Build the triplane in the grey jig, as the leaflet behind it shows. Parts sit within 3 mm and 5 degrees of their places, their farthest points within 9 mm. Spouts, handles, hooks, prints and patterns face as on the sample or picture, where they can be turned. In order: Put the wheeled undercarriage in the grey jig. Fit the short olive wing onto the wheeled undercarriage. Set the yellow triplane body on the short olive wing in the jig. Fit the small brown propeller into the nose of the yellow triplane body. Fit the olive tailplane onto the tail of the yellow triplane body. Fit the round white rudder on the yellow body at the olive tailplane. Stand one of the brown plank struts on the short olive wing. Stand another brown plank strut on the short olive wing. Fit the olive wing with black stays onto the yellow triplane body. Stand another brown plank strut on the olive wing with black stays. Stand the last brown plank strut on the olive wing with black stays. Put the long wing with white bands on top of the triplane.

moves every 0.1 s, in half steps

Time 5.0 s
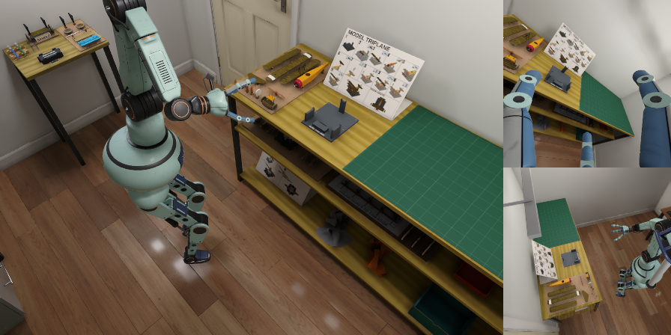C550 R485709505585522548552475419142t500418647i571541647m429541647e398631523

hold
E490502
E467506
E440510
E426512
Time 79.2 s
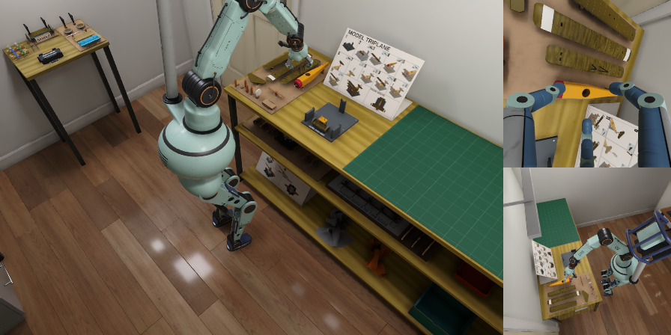C550 R546765641516587546583463541075t500455647i540523647m461523647e487649573

R488504537487466491500
R487504538487466491500
R487504538487466491500
R486506540488466494500
R488506541488466492500
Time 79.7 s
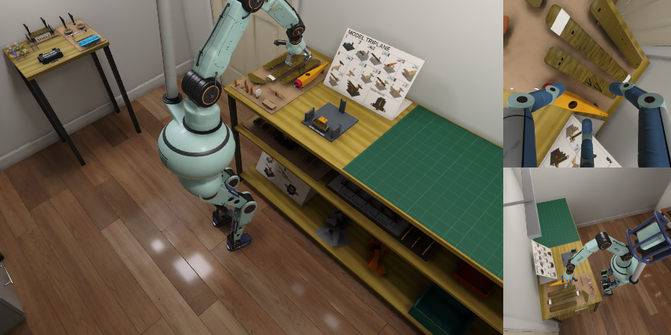C550 R542767652509592539562464570075t500455647i540523647m461523647e488653580

R491506540488466492500
R490506542488466492500
R488508541488464492500
R486508540488464492500
R488508541489464495500
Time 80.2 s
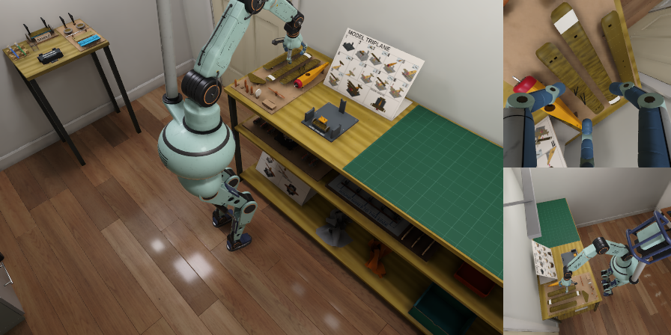C550 R538769663505595531532469590075t500455647i540523647m461523647e489659588

R487510543489466495500
R485510542489466495500
R485510542489464495500
R485512542489464495500
R487514543489464495500
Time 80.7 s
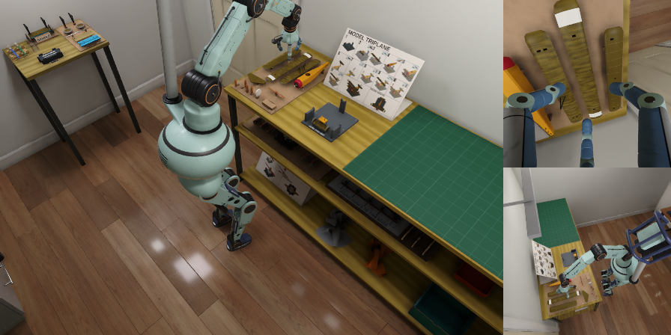C550 R534772674501598521499479598075t500455647i540523647m461523647e489668598

R486514545489464495500
R484514544488466496500
R482516543488464496500
R484518544489464495500
R484522544488464496500
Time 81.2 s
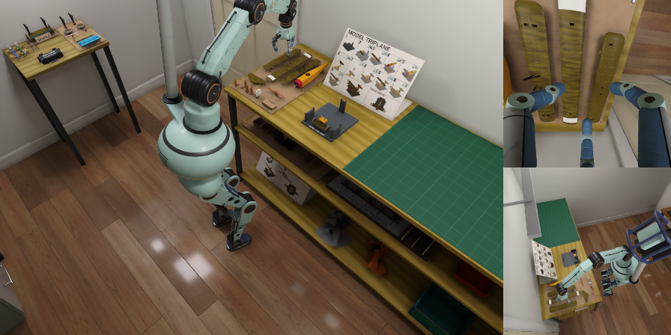C550 R530776686500599510465490593075t500455647i540523647m461523647e488681608

R483524545488466496500
R483528545488466496500
R484532544490466497500
R487542538490470497500
R488546532493478496500
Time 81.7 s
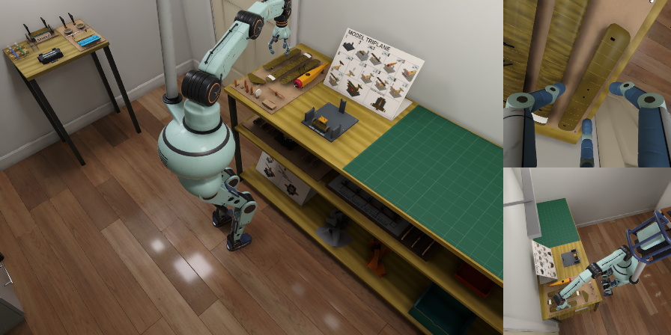C550 R525786696501600500439501579075t500455647i540523647m461523647e486705620

R492542520495488497500
R496530507498494499500
R499518502
hold
hold
hold
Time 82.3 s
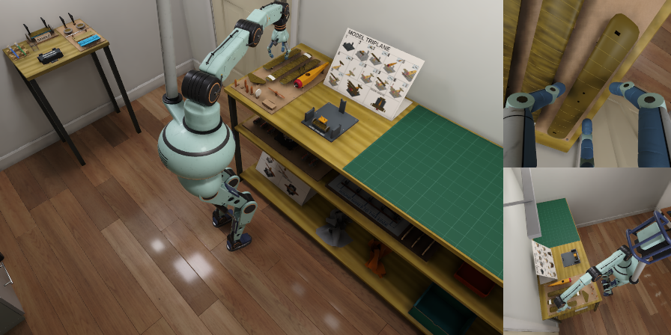C550 R525791698502600499435503576075t500455647i540523647m461523647e485716622

hold
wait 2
R500514500
R499528502
R499530502
R499522502
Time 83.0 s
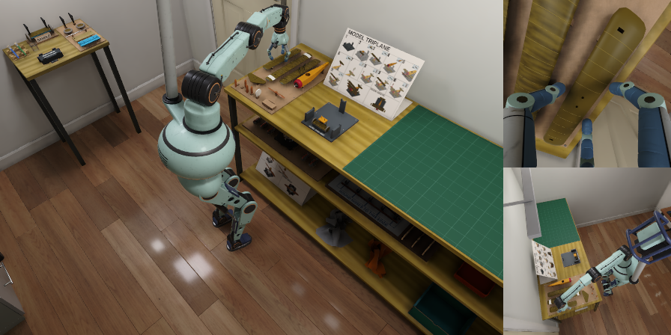C550 R525796698502600499435503576075t500455647i540523647m461523647e485719623

R500512500
hold
hold
Rt500506500i495497500m505497500
Rt500502500i498499500m502499500
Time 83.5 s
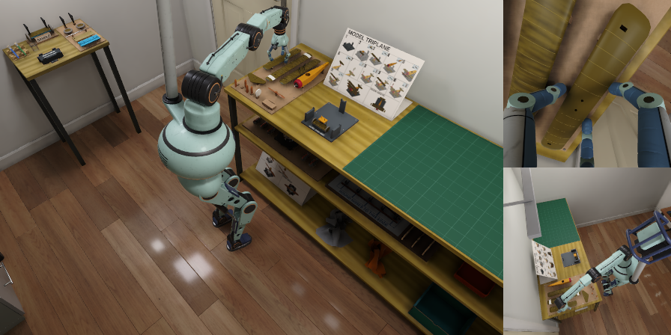C550 R525797698502600499435502576070t500458647i538522647m463521647e485720623

Rt500504499i495497499m505497499
Rt500505500i495497500m504498500
Rm504498500
Rt500499500i496497500m500500501
Ri495497500m499500500
Rt500505499i497497499m504497499
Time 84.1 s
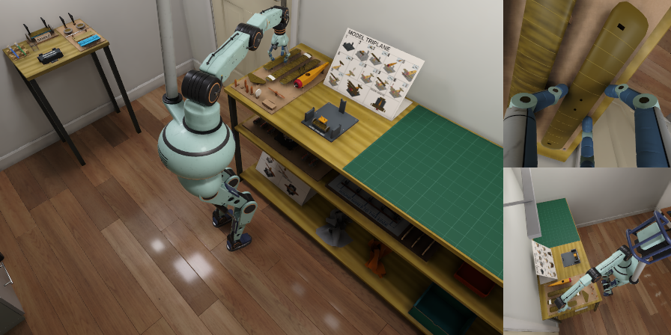C550 R525797698502600499435502576063t500459647i532519647m465520647e485720623

Rt500507499m505497499
hold
Rt500505499m502497499
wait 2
R501484498
R503468495500502500500
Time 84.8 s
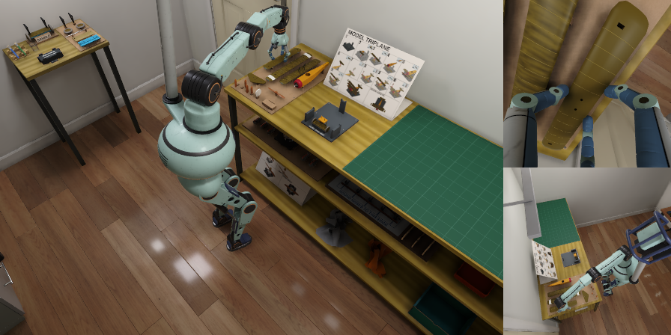C550 R525795698502600499436502576060t500461647i532519646m468520646e485719622

R510454476497510501500i499497499m501496500
R517450455496516503500
R525450430496524503500
R531456413495532502500
R533464405495534502500
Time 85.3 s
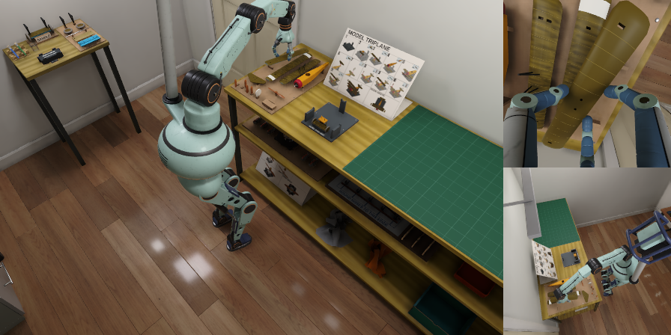C550 R531783682500600495453504588060t500461647i531519646m467519646e489695615

R533472400494534504500
R534474398494536504500
R534478398495536502500
R535480397496536500500
R534482398496534500500
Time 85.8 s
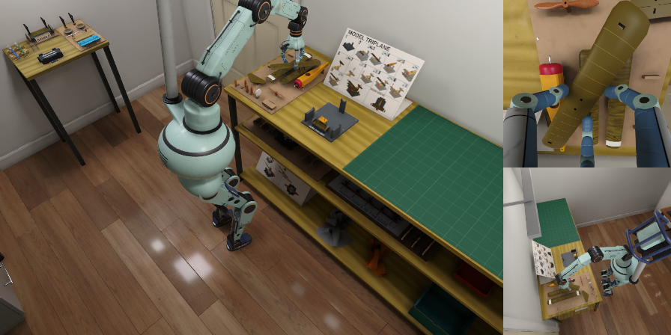C550 R541777654497600493485507599060t500461647i531519646m467519646e494675600

R534484398497534501500
R535486397497536501500
R534486398497534501500
R533486398498534499500
R533488396498534499500
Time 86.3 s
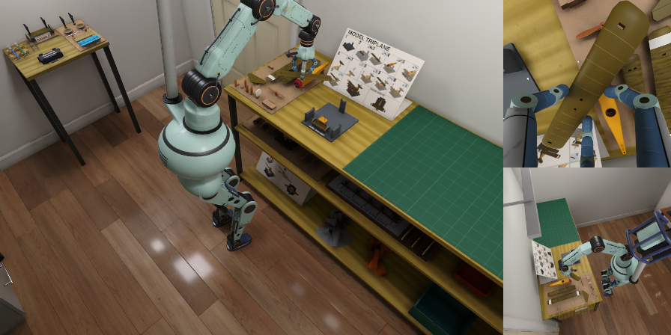C550 R550773626494600493518508598060t500461647i531519646m467519646e497664585

R533490396498534499500
R532492399498534499500
R532494399499534497500
R533496396499534497500
R533498398499534497500
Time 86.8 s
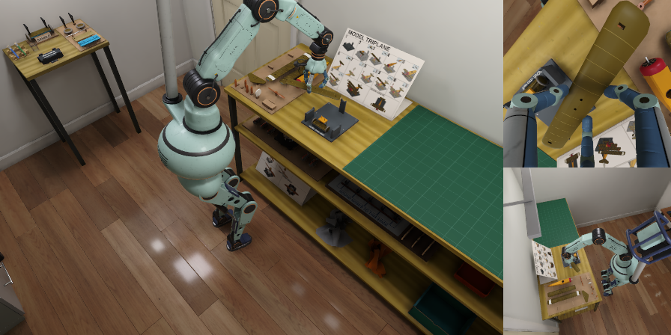C550 R558772600493600495545507589060t500461647i531519646m467519646e500658571

R533500398500532496500
R531504397500532496500
R529512400501532494500
R526520410501528494500
R521530430500522496500
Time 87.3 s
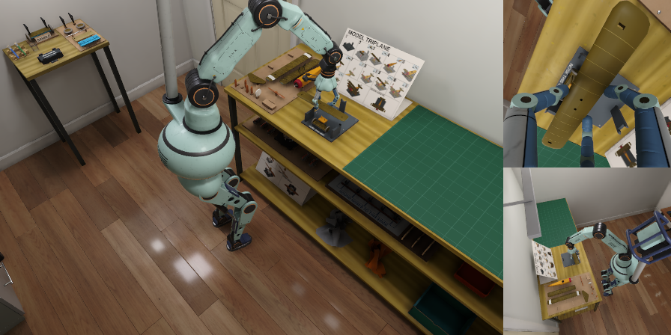C550 R568775571497600499571503570060t500461647i531519646m467519646e503657559

R514536451500516496500
R507536474499508497500
R503530490
R501518498
hold
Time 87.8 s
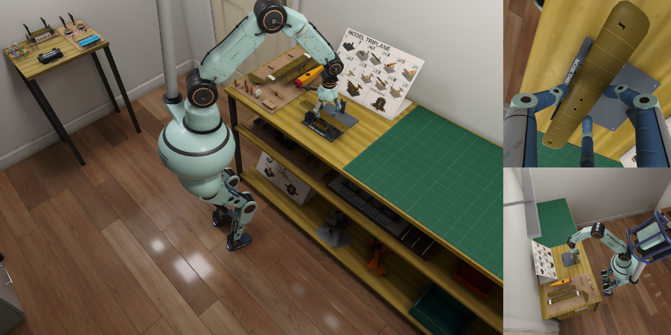C550 R569782566498600499575502566060t500461647i531519646m467519646e508660556

hold
hold
R500500500501502498500
hold
R500498500500500500500
hold
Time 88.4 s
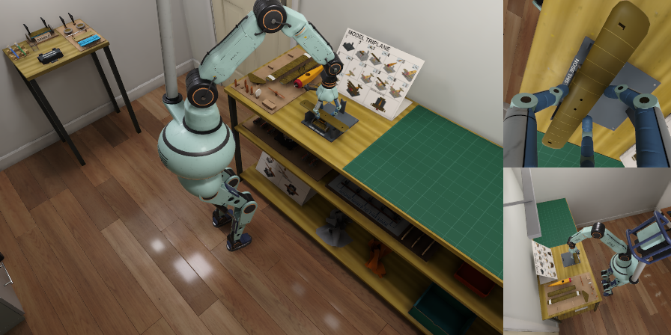C550 R569782566499600499575502566060t500461647i531519646m467519646e507660556

R500500500
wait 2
R500502500495500502500
R500504500491498504500
R499506502
R499508502
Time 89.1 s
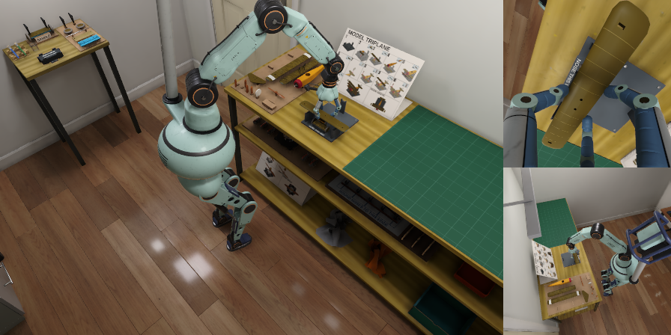C550 R569783566497600495575506566060t500461647i531519646m467519646e508661557

R500512500
R500514500
R500510500
R500506500
hold
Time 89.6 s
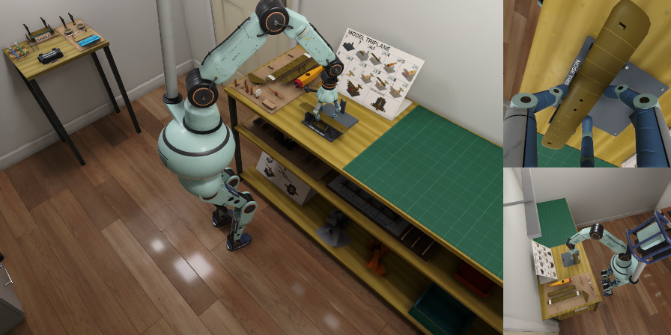C550 R569785566497600495575506566060t500460647i531519646m467519646e510663558

R500504500
hold
hold
hold
R500494500
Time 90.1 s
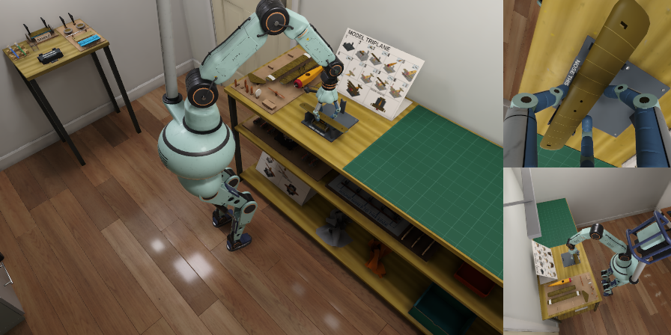C550 R569786566497600495575506566059t500461646i531518646m467519646e510663558

R500490500
R500488500
R500488500503500499500
R500488500505502498500
R500490500506502496500
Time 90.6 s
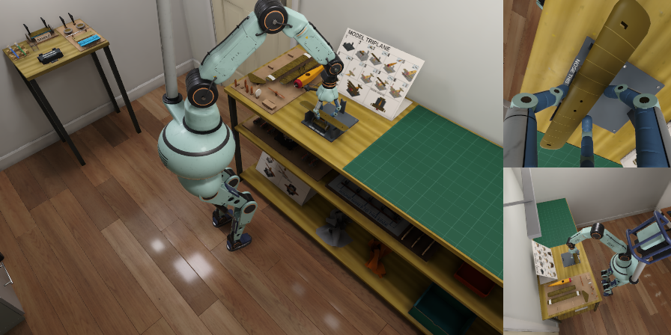C550 R569783566498600497575504566059t500461646i531518646m467519646e508661557

R500494500
R500496500
hold
hold
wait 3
R501502498502500496500
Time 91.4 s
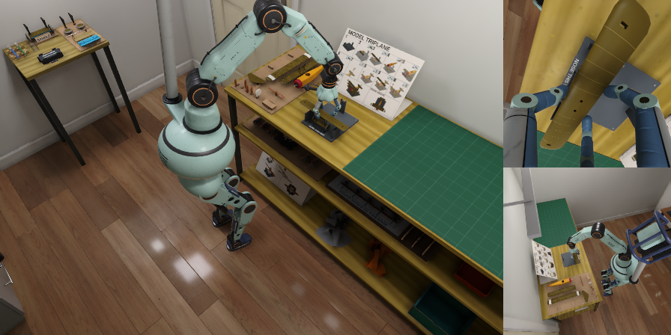C550 R569782566499600498575502566059t500461646i531518646m467519646e507660556

R501502498506500492500
R499502497507498490500
R499502497506498492500
R501502498506500492500
R501502498506500492500
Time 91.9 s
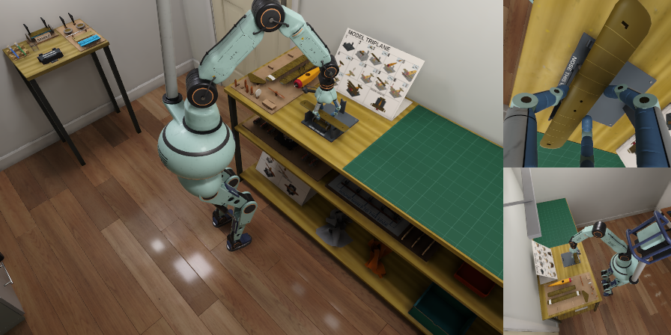C550 R569783566506600504574492566059t500462646i531518646m468518646e506658555

R501506498
R500510500501500498500t500503500i496499500m503499500
R499514502i496499500m504500499
R497512501t500500501i499500500m502500500
Rt500502500i498499500m504498500
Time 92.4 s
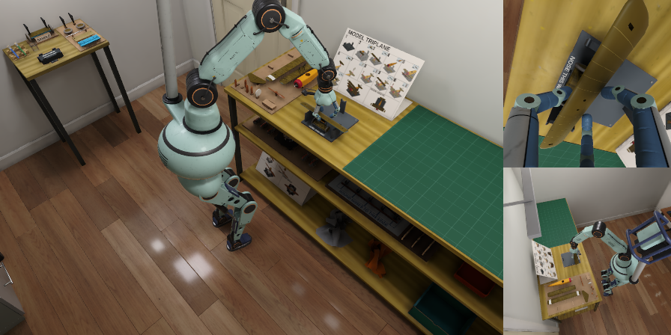C550 R569785566509599506574490566050t500466646i528516646m471516646e506658554

Rt500503500i498499500
Rt500500501i501501501m499501501
Rt500499501i502501501
Rt500499500
hold
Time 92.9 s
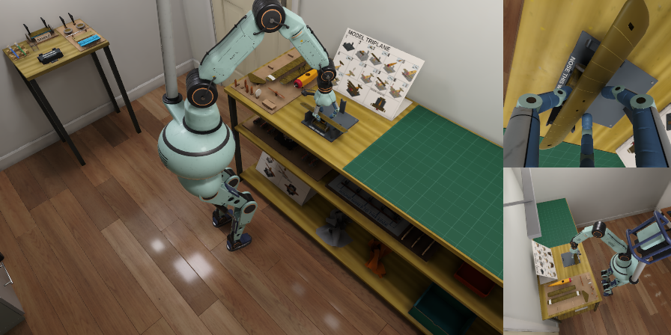C550 R569785566509599506574490566051t500466647i529517647m471517647e506658554

Rt500496500i504502500m496502500
Rt500488500i511506500m490506500
hold
Rm493504500
hold
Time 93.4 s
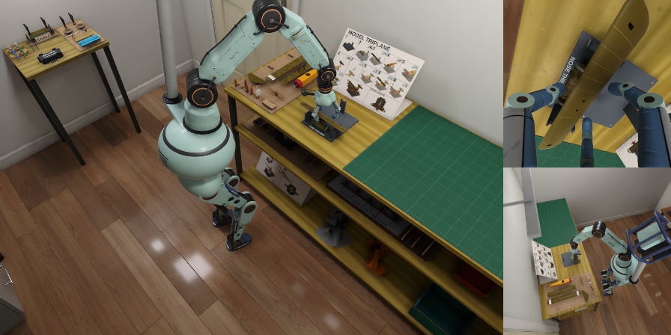C550 R569785566509599506574490566074t500455647i539523647m461522647e506658554

hold
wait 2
R500488500
R500476500
R500472500
R500478500t500506500i495497500m505497500
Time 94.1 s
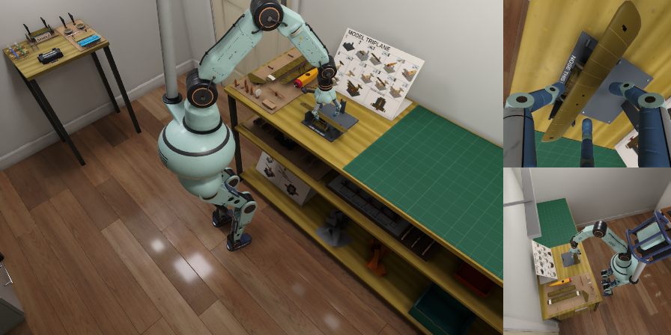C550 R569782566509599506574490566075t500454647i539523647m461523647e504656554

R500488496497500505500t500512500i490494500m511494500
R500496491493498510500t500512500i490494500m511494500
R501500489493498510500t500513500i490494500m511494500
R500500491494498508500t500513500i489494500m511493500
R501500494497500505500t500512500i489494500m511493500
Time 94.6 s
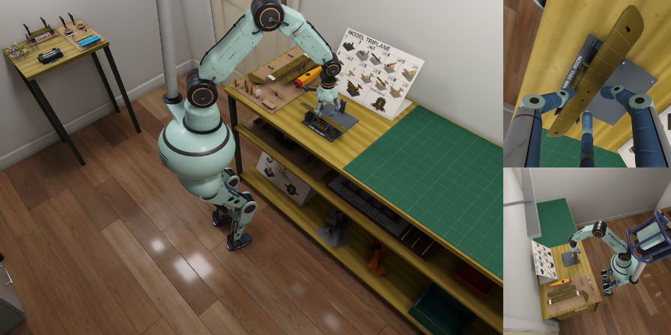C550 R569780564502600501574498567041t500473647i526515647m475515647e505657554

Rt500506500i495497500m505497500
R500500500t500503500i495497500m504498500
Rt500504499i496498499m505497498
Rt500507497i492495496m509495496
Rt500499500i499499500m501500500
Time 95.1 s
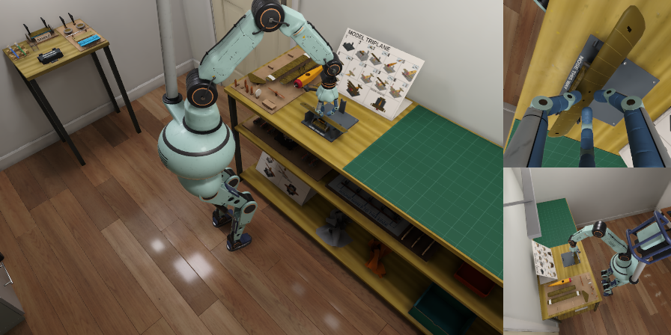C550 R569780563501600501574499567019t500483646i516509645m485508645e506658554

Rt500497501
Rm496502502
hold
hold
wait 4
R500508500
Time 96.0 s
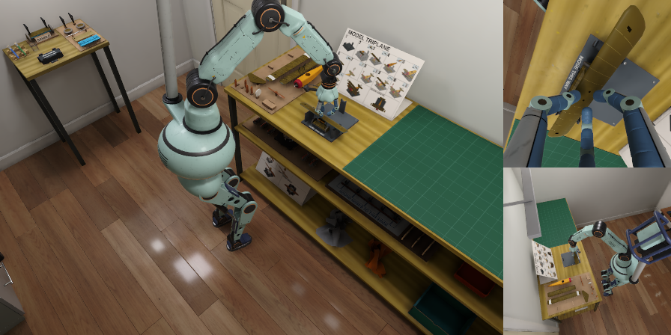C550 R569780563501600501574498567023t500480647i517510647m483510647e506658554

R500516500
R500518500
R500516500
R500518500
R500522500i500501501
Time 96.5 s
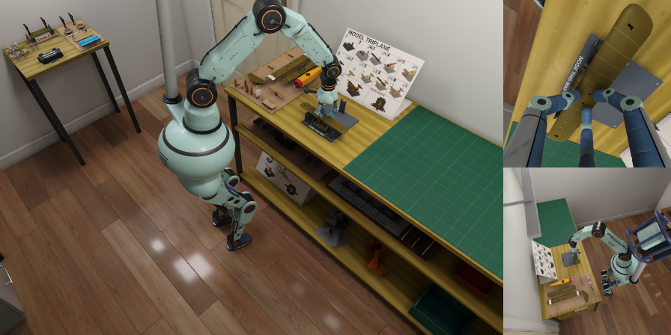C550 R569783563501600501574498567024t500479647i517509646m483509646e507659554

R499524502t500501500i500502501
R499524502m499502501
R500522500t500502499
R500524500i501503502
R500524500t500503499i501504502
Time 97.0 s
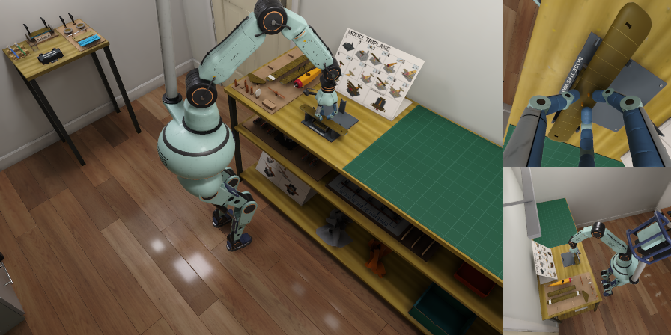C550 R569785563502600501574498567023t500478647i517508646m483509646e508660555

R500528500499500502500
hold
Rt500504499i502505502m499503502
R500520500i498501500m502500500
R500512500t500506498i495499499m504498499
R499504502t500504498i497500499m503499499
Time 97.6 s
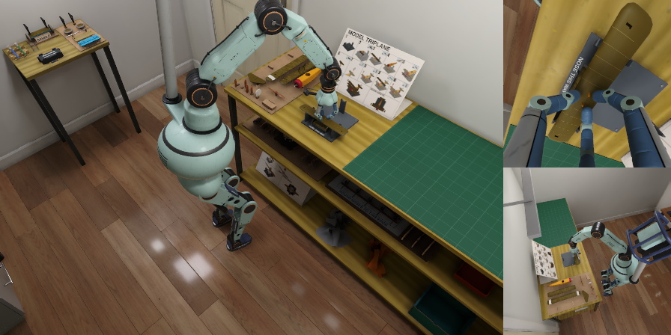C550 R569785563501600500574499567023t500479647i516509645m484509645e508661555

R499494502t500501500i501501501m499500501
R502488501t500499501i505502502m496502502
R500484500t500497501
R500490500m497502501
hold
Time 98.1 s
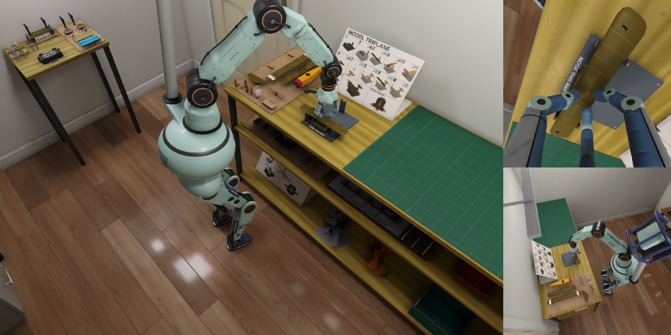C550 R569783563501600501574499567026t500479647i518510647m482510647e507659554

hold
hold
hold
R499486502t500489500i510506500m490506500
R499470506501500498500t500482500i516510500m484509500
R496460521503502495500
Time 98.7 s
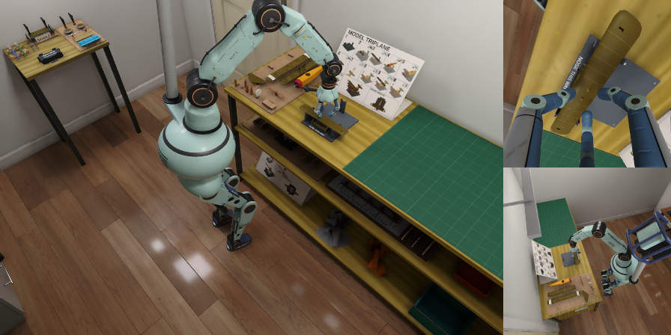C550 R569780564501600501574498567046t500468647i526515647m473515647e505657554

R493458539504506488500
R489464564506510485500
R486470583509512482500t500499500
R485478596514514482500
R484486597515516483500
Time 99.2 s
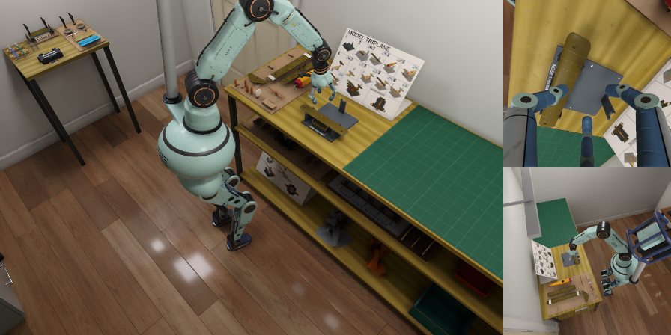C550 R566770582516599507579483559064t500460647i534520647m465520647e495650559

R483492599516516486500
R484494602517516489500
R484498602517516493500
R484500602516516495500
R484504602517518498500
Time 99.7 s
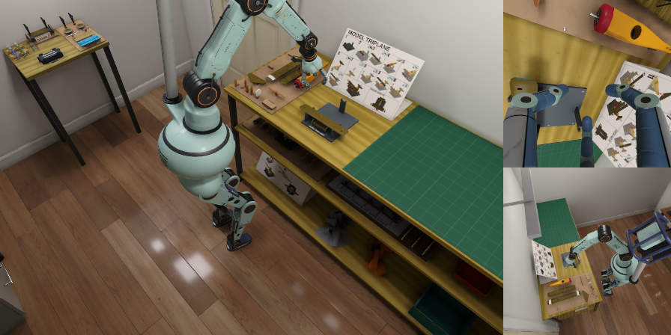C550 R562769610527595518585468543064t500460647i534520647m465520647e491649568

R482506601516518499500
R482510601514518503500
R483514599512516504500
R484522593509516505500
R485530582507516508500
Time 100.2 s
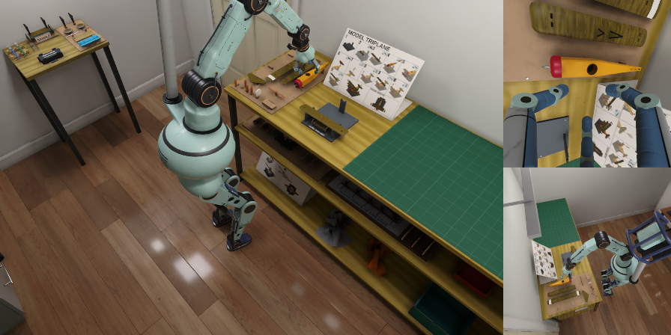C550 R557772637528593524591466524064t500460647i534520647m465520647e491655580

R489540560505512507500
R493546539503508504500
R495542518501504503500
R497530505
R500516500
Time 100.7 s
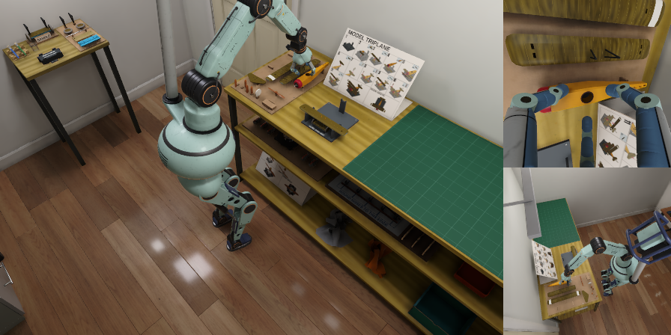C550 R555782647525594524594470517064t500460647i534520647m465520647e495664587

hold
hold
hold
hold
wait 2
R502512501501500498500
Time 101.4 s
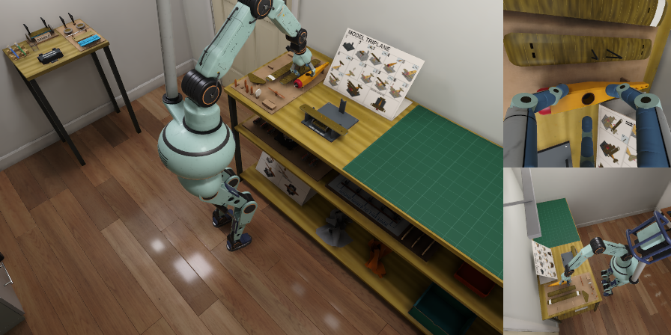C550 R555783647526594524594470517064t500460647i534520647m465520647e495664588

R502524501
R500530500
R500530500
R500526500
R500518500
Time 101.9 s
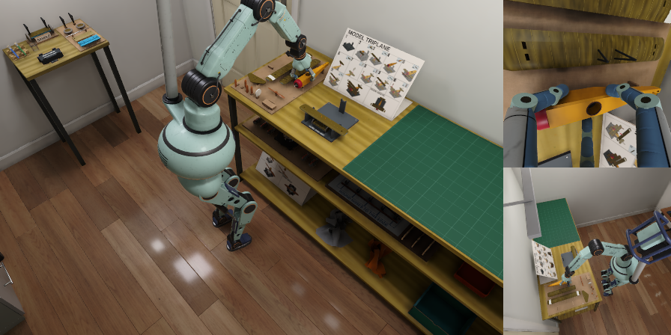C550 R555791647526593524594469517064t500460647i534520647m465520647e497668590

R500510500
hold
R500500500
Rt500506500i495497500m506497500
Rt500502500i498499500m502499500
Rt500505498i493496498m507496498
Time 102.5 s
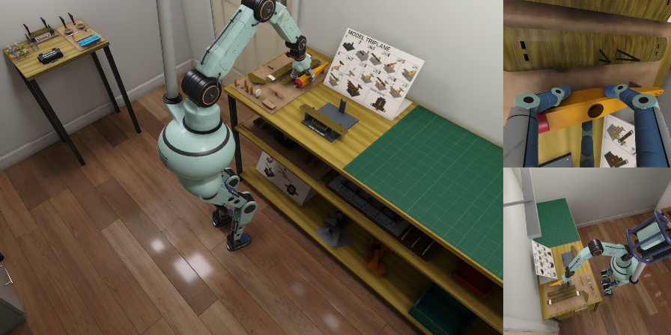C550 R555792647526593524594469517057t500463647i532519647m468518647e498669590

Rt500506500i496497500m505497500
Rt500504500
Rt500499500i500500501m501500500
Rt500501499i495498499m505497498
Rt500503499i493497498m507495498
Rt500505499i492497498m508495498
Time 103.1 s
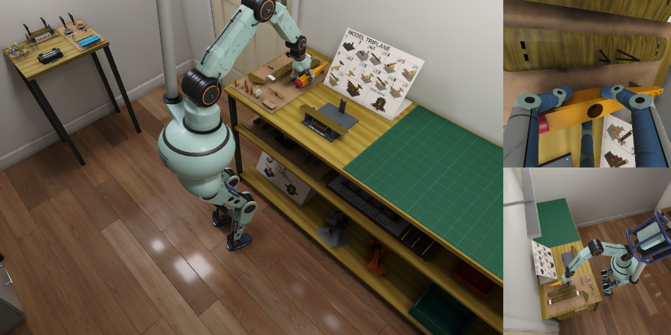C550 R555792647526593525594469517049t500467646i528515646m471516646e498669590

Rt500505499
Ri494499498
hold
hold
R500486500i494500499
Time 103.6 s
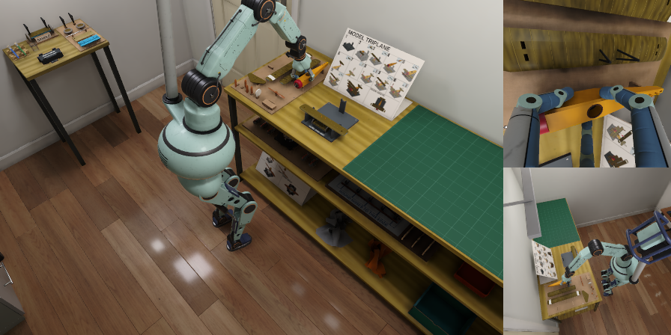C550 R555791647526593524594469517047t500469646i527514646m471516647e498669590

R498468499
R488450492502500501500
R479436480501500503500
R469432464503500504500
R463434449504498505500i494501498
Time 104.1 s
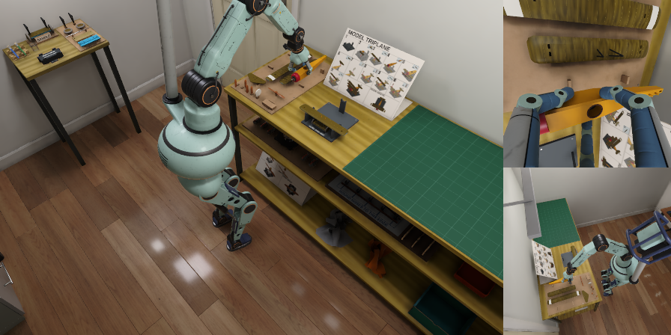C550 R550776641525593526594470517047t500469646i526515646m471516647e492658583

R464442434504498505500
R471450422502500505500
R481458414i496498499
R492466410501500503500
R503474403
